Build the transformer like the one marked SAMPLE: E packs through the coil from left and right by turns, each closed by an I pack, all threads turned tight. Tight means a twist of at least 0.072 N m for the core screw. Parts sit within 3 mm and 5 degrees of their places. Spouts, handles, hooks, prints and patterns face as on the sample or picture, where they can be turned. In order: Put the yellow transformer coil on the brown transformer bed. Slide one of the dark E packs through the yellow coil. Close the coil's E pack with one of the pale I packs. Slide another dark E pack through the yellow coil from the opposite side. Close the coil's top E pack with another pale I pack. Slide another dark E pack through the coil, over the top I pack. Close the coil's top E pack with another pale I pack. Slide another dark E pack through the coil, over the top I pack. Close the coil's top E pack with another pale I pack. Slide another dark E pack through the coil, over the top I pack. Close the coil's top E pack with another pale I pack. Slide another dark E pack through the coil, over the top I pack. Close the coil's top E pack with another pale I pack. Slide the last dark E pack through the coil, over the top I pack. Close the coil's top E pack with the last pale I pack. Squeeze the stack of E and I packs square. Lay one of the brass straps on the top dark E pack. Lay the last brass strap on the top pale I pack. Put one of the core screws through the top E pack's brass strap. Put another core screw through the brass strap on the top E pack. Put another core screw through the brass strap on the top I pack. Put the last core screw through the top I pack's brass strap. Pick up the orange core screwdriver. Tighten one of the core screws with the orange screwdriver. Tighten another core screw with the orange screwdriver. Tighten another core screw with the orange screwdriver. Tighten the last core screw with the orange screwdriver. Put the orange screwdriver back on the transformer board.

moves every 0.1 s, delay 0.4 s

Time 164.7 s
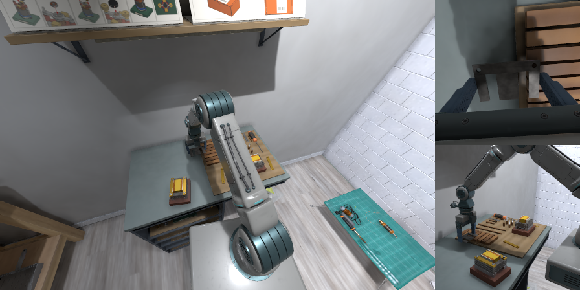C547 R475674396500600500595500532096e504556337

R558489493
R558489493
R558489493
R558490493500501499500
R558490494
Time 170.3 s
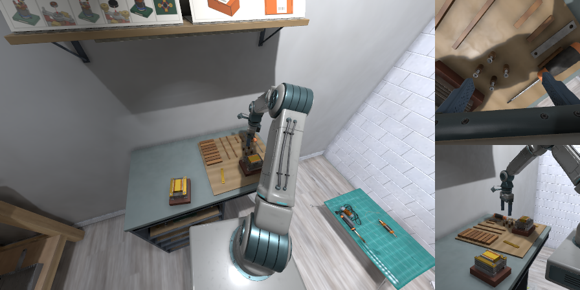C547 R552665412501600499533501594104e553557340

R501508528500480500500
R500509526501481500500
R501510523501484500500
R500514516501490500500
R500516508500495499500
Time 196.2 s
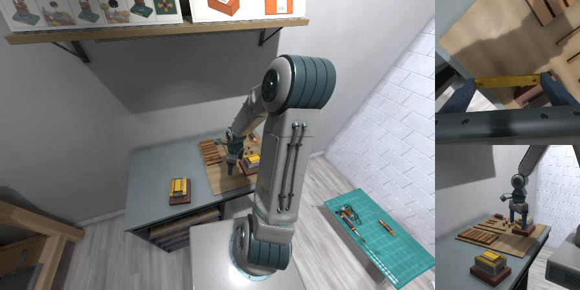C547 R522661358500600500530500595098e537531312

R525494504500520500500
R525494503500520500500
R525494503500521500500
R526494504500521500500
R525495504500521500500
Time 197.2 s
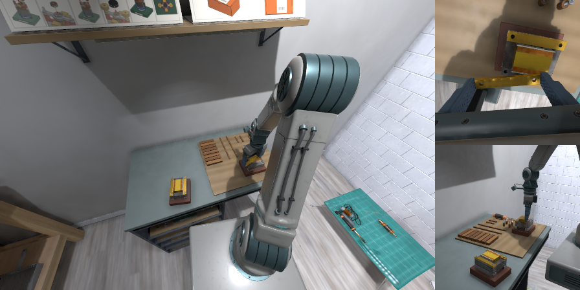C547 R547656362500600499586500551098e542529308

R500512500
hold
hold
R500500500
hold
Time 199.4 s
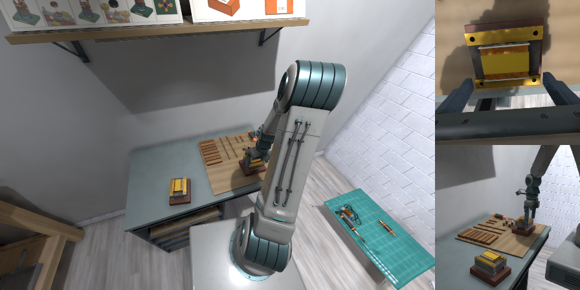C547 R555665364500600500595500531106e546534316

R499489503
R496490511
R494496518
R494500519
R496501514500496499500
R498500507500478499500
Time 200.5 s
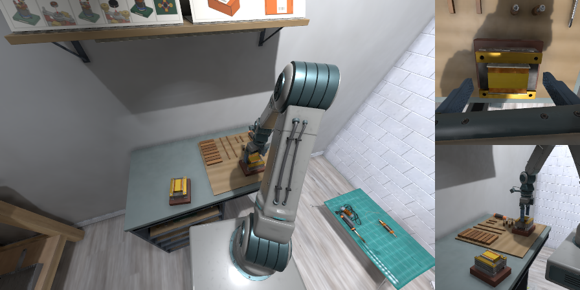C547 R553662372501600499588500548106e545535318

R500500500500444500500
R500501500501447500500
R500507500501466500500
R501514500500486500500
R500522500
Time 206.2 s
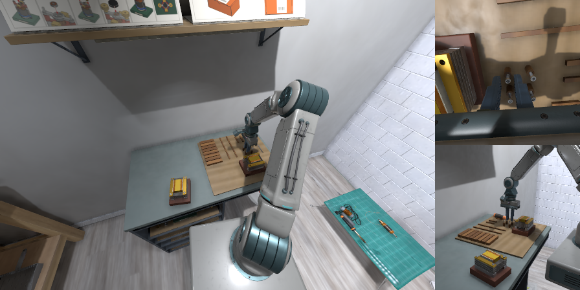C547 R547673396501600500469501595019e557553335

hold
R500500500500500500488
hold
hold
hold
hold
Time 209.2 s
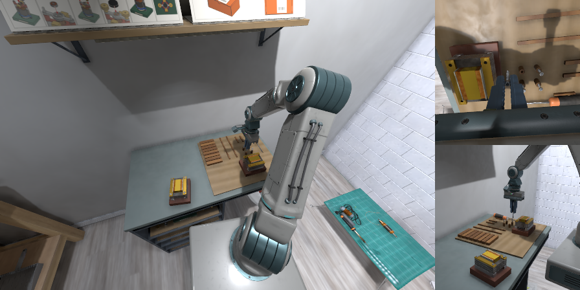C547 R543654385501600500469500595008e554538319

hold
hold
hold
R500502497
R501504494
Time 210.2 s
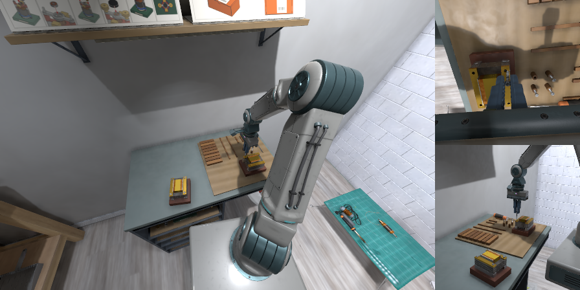C547 R541654376501600499469501595008e552535315

R500501500
hold
hold
R500507500
R500513500
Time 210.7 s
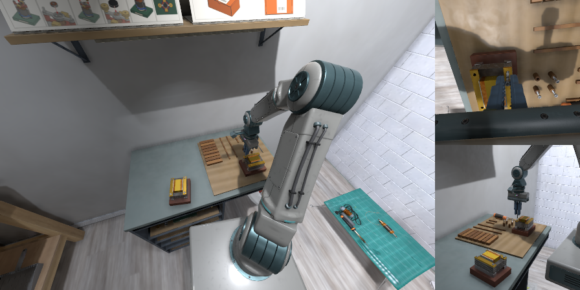C547 R541655376501600499469501595008e552535315

R499517500
R500516501
R500514500
R500511500
hold
hold
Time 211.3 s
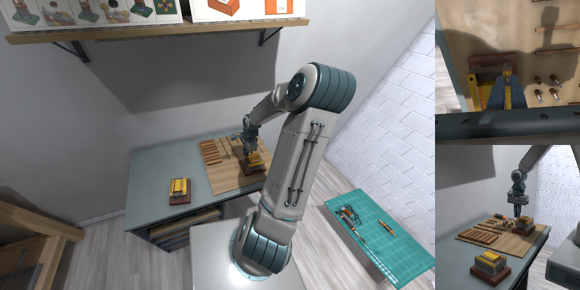C547 R541660376501600499469501595008e552537318

hold
R500500500500500500510
R500500500500500500506
hold
hold
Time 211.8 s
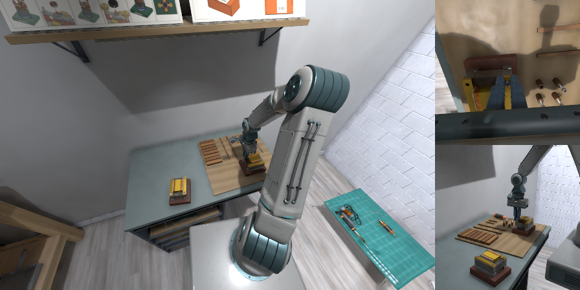C547 R541664376501600499469501595008e553539321

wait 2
R501492501
R503485505
R512490517
R522501529
R529510538
R530511540
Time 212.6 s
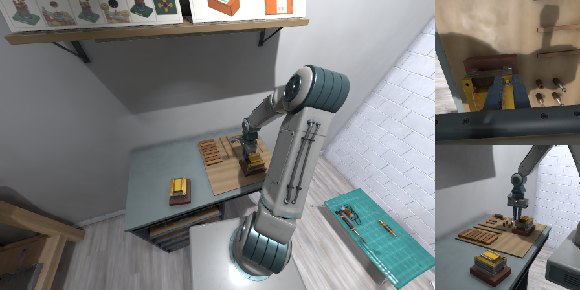C547 R541662376501600500469501595014e553538319

R528511537
R524511532
R516512521
R507513511501500501500
R502509503
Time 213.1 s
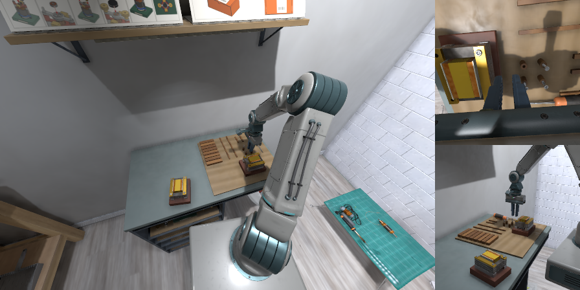C547 R551663390501600499469501595014e559546327

hold
hold
hold
hold
R499505500500500500505
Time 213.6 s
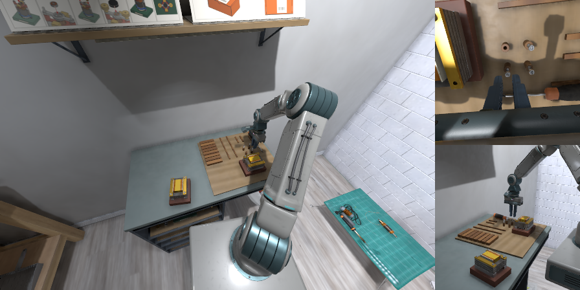C547 R558669400500600499469501595014e563554334

R499510500500501500500
R499513500
R500511500
R501507500
hold
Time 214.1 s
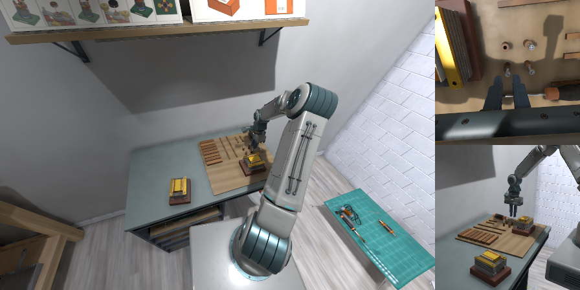C547 R558670400500600500469500595019e563555334

R500500500
hold
hold
R500500500500500500488
hold
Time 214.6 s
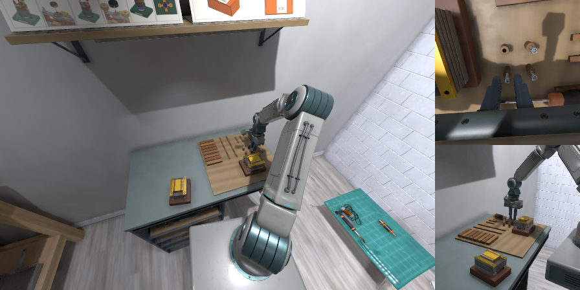C547 R558674400500600500470500595019e563557336

hold
hold
hold
R500500500500500500497
R500500500500500500505
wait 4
R500493500
R500485500
R500481500
R500484499
R500490500
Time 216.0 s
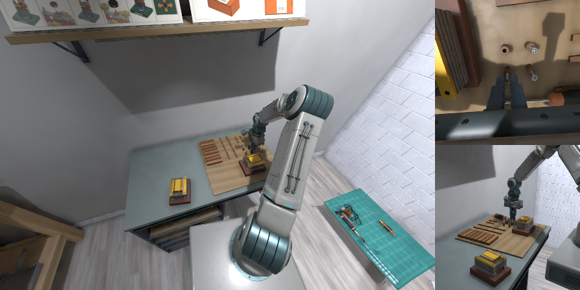C547 R558674400500600500470500595008e563556336

hold
hold
hold
R501492497
R502483492
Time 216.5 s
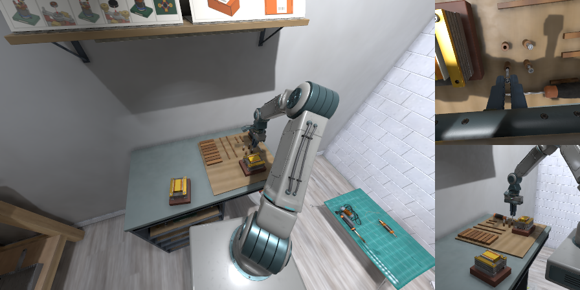C547 R558667400500600500470500595008e563553333

R503472481
R505467471
R507466467500499499500
R506471469
R504488479
R501504490
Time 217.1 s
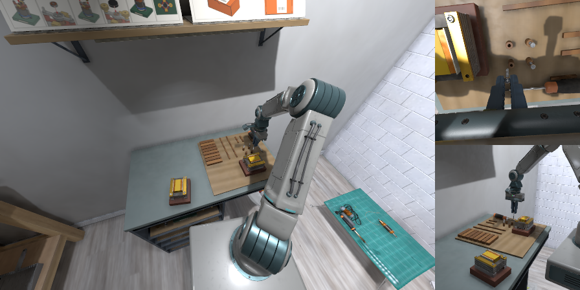C547 R558661396500600500470500595008e563548328

R500510497
R500505500
hold
hold
hold
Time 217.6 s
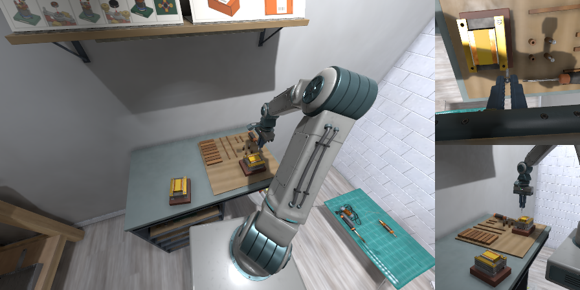C547 R560652384501600500469501595008e561539316

R501502497
R501504494
R501505495
R501504498
R500504500
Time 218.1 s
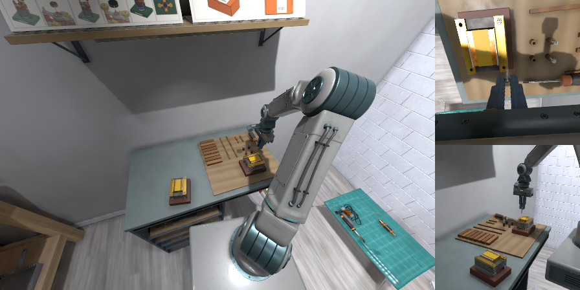C547 R561653384501600500469501595008e561539316

R500504500
hold
hold
hold
R500506500
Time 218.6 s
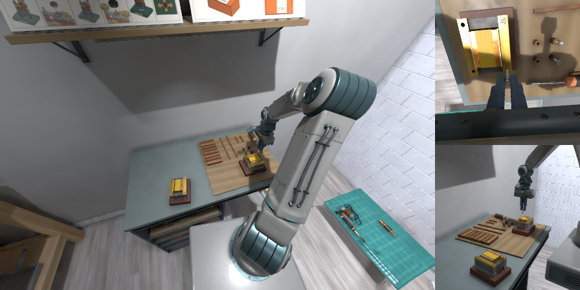C547 R561655383501600500469501595008e562539316

R500513500
R500518500
R499517500500500501500
R499514500
R500510500
hold
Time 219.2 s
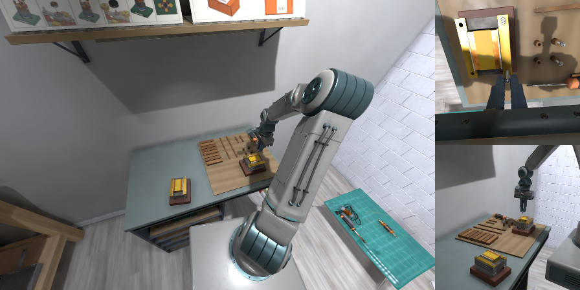C547 R561658383501600500469501595008e562540318

R500502500
hold
hold
R500500500500500500510
R500500500500500500506
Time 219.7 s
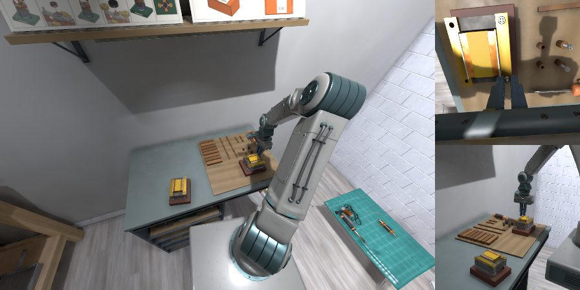C547 R561664383500600500469501595009e564543321

hold
hold
hold
hold
R499492501
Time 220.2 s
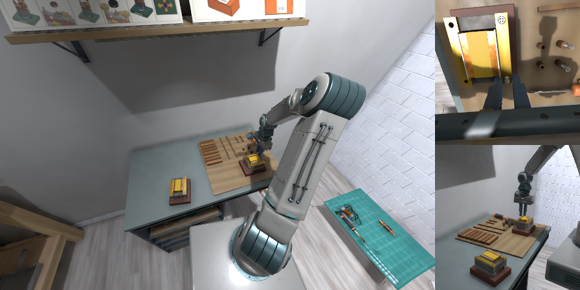C547 R561664383500600500469501595014e564543321

R497485504
R489489516
R480501529
R474510540
R473512541
R475511537
R479511532
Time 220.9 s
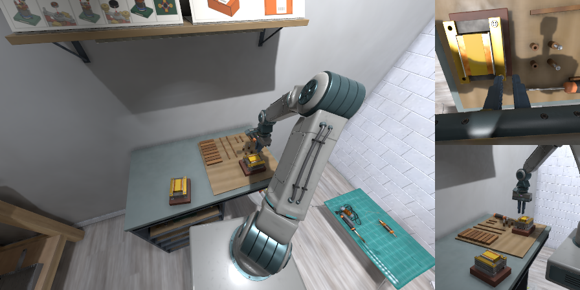C547 R557661389500600500469500595014e562544324

R486512521
R493513510
R498508503
hold
R500500500
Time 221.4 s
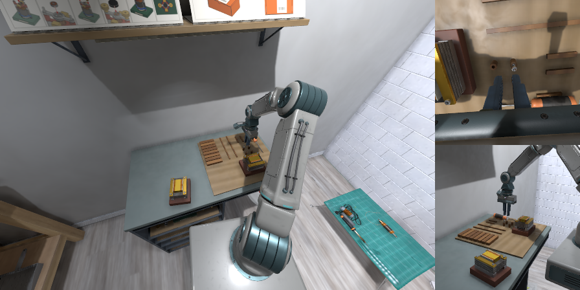C547 R546667405500600499469501595014e557555337

hold
hold
R500505500500500500505
R501510500500501500500
R501513500
R500512500
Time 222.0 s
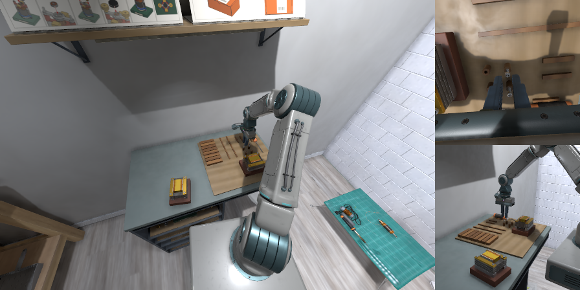C547 R545669406500600500469500595014e557557338

hold
R500502500
hold
hold
hold
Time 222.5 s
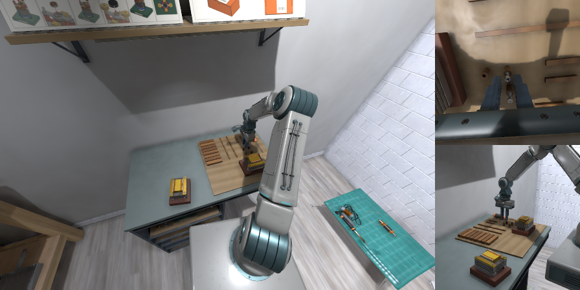C547 R545674406500600500470501595019e557559340

R500500500500500500488
hold
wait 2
R500500500500500500497
R500500500500500500505
hold
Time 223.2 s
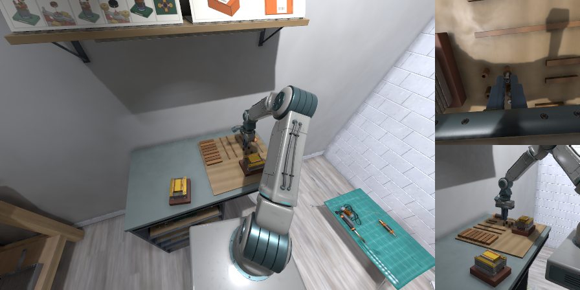C547 R545674407500600500470501595008e557559340

hold
hold
hold
R500493500
R500485500
R500481500
R500484500
R500491500
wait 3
R502493497
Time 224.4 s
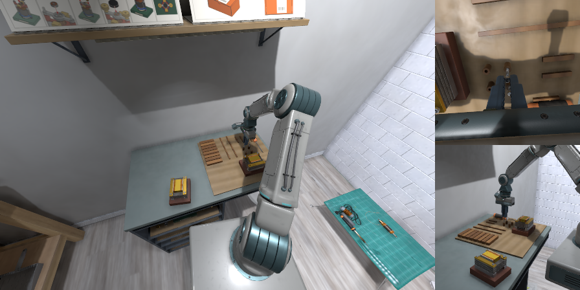C547 R545668407500600500470500595008e557556338

R505485491
R511479480
R517478469
R521477461
R522475458
R522475458
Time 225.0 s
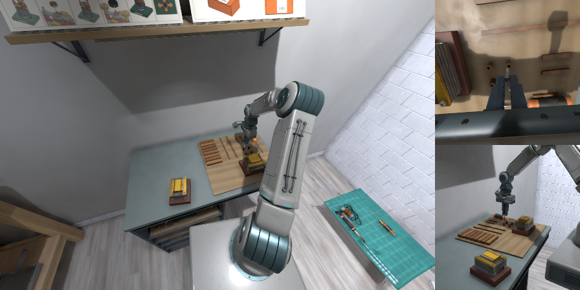C547 R547663404500600500470500595008e557551333

R522475459
R522477459
R521481461
R516496469
R511511479
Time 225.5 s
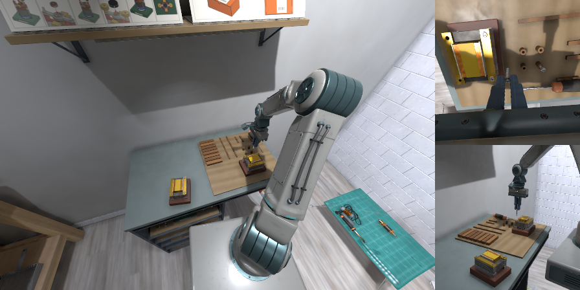C547 R556653387500600500470500595008e560539318

R505520490
R503518497499500499500
R500511500
hold
hold
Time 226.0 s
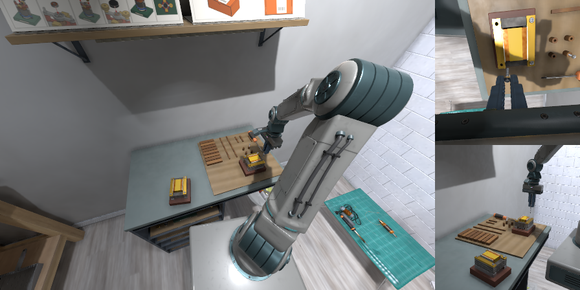C547 R565649369500600499470501595008e560532305

hold
hold
R501502497
R501504494500499500500
R501505495
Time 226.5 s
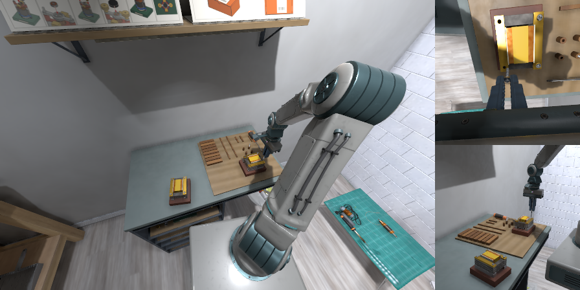C547 R565653369501600499470501595008e561533307

R500504498
R500504500
R500503500
R500502500
hold
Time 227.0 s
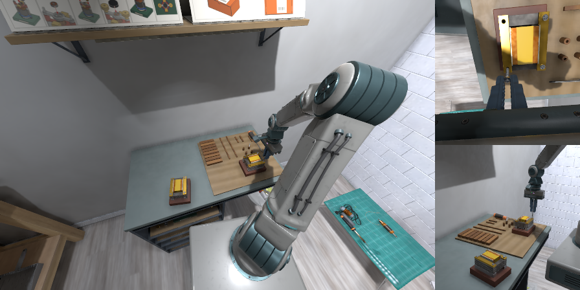C547 R566654367501600499469501595008e561533307

hold
hold
R500507500
R500513500
R500517500
R500516500500500501500
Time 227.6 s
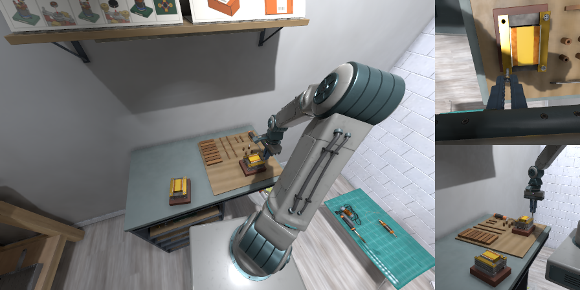C547 R566655367501600499469501595008e561534307

R500514499
R500510500
R500506500
hold
hold
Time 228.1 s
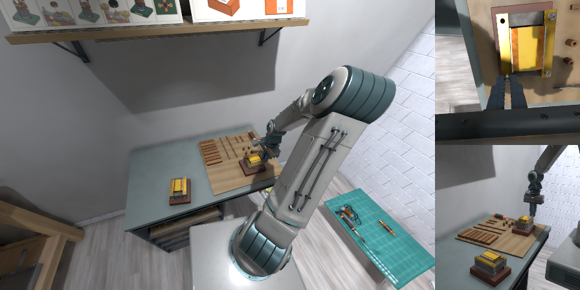C547 R566662367500600499469501595008e564537312

hold
R500500500500500500510
R500500500500500500506
hold
hold
hold
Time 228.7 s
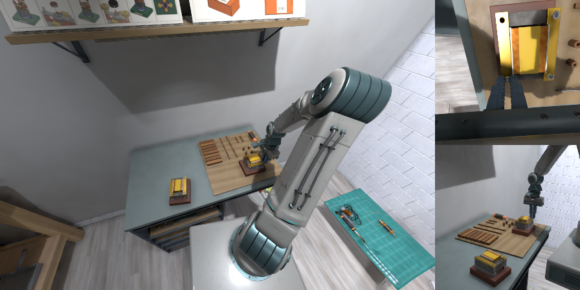C547 R566664367500600499469501595008e564538313

hold
R500490500500500500505
R499480502
R495478516
R491486531
R487501545
R485513550
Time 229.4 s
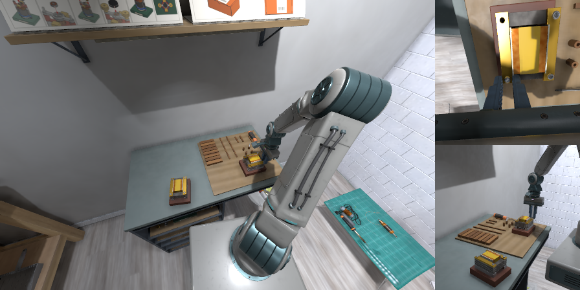C547 R566662367500600499469501595019e563536310

R484519552
R484520552501500499500
R485519549
R487517544
R490513534
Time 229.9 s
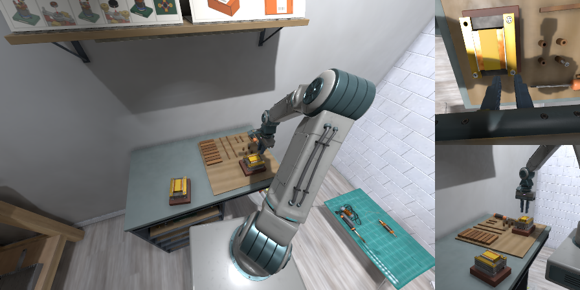C547 R561659383500600498469501595019e563541320

R494509523
R497504511
R499501504501500500500
hold
hold
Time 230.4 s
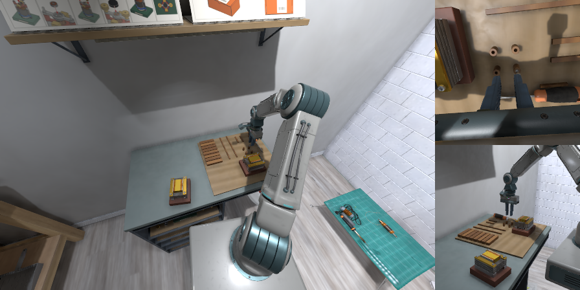C547 R554668406501600499469501595019e560557337

hold
R500505500
R500511500
R500513500
R500511500
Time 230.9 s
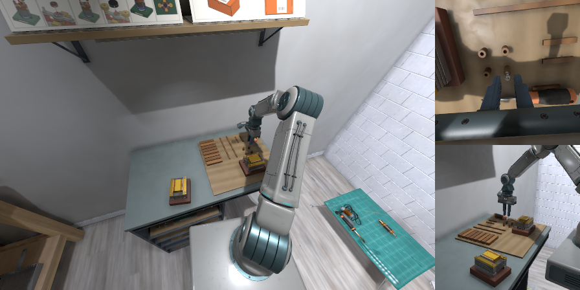C547 R553669409501600500469501595019e560559339

R500506499
R500503500
hold
hold
hold
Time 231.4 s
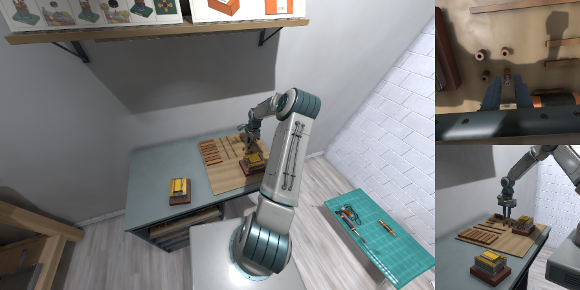C547 R553674409501600500469501595019e560561341

R500499500500500500488
R500500500
hold
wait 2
R500500500500500500497
R500500500500500500505
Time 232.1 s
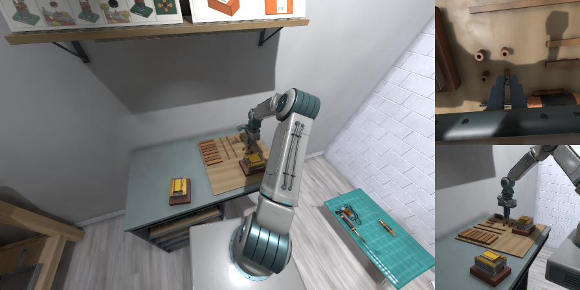C547 R553674409501600500469501595008e560561341

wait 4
R500493500
R500486500
R500481499
R500484499
R500490500
hold
hold
hold
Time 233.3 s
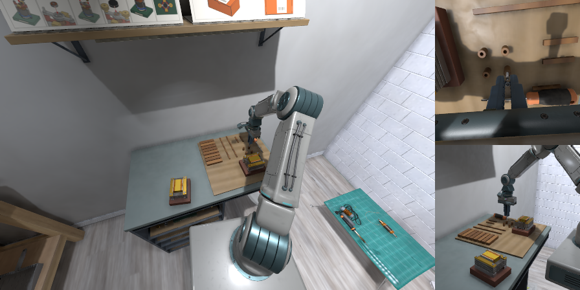C547 R553668409501600500469500595008e560559339

R499493495
R498485488
R495479474
R493478462
R491477453
R491476450499500500500
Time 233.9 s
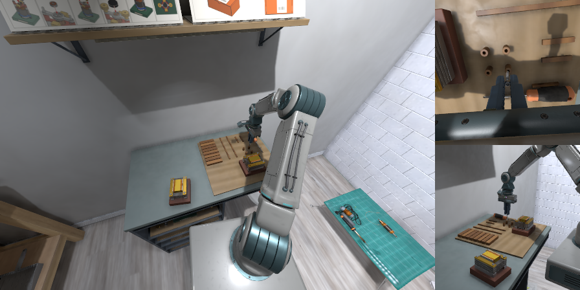C547 R553664407501600500469500595008e559555336

R491475449
R491476450
R491477450
R492480452
R494494461
